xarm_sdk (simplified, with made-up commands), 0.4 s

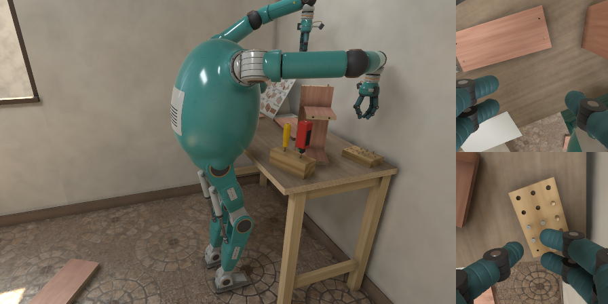R 562 -264 969, -3 0 -100, 99 -15 -3, 14, tips 0 -16 145, 12 15 146, -12 15 146. L 464 79 1211, 2 0 -100, -54 -84 -1, 57, tips 0 38 145, 12 -37 146, -12 -37 146. Base. Camera -465 -1136 1325, 36 84 -41, 92 -39 1
right.set_servo_cartesian([561.7, -264.5, 968.5, -178.1, 0.3, 81.3])
right.set_gripper_position(94)
right.move_thumb(0.0, -16.1, 145.5)
right.move_index(11.5, 14.9, 146.3)
right.move_middle(-11.5, 15.0, 146.3)
left.set_servo_cartesian([463.9, 79.1, 1210.6, -179.4, -1.0, -32.9])
left.set_gripper_position(387)
left.move_thumb(0.0, 37.9, 145.4)
left.move_index(11.5, -36.6, 146.4)
left.move_middle(-11.5, -36.6, 146.4)
base.move(0.0, 0.0, 0.0)

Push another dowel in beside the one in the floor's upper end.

right.set_servo_cartesian([591.2, -308.5, 882.4, -179.6, -0.3, 60.7])
right.set_gripper_position(95)
right.move_thumb(0.0, -16.0, 145.5)
right.move_index(11.5, 15.4, 146.2)
right.move_middle(-11.5, 15.2, 146.3)
left.set_servo_cartesian([464.1, 79.2, 1209.4, -179.5, -0.9, -32.9])
left.set_gripper_position(392)
left.move_thumb(0.0, 38.3, 145.4)
left.move_index(11.5, -37.5, 146.4)
base.move(0.1, 0.1, 0.0)
